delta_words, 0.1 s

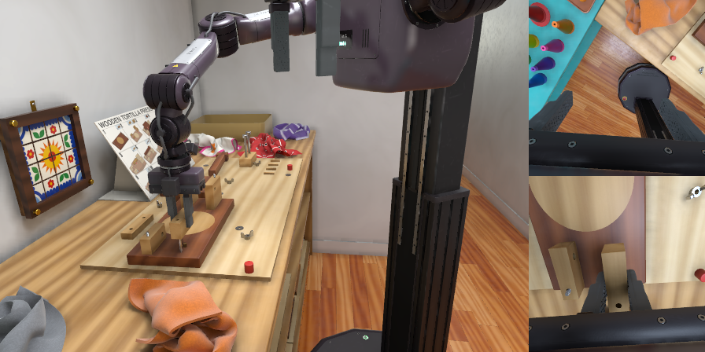R -200 356 757, 0 100 0, 99 0 -15, 23. L 43 18 466, 0 100 0, -35 0 94, 110. Base. Camera 1279, -1 32 95, 100 4 0

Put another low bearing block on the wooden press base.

R down 1 away 1 tipaway 0 close 23 L right 0 tipaway 0 B500500500
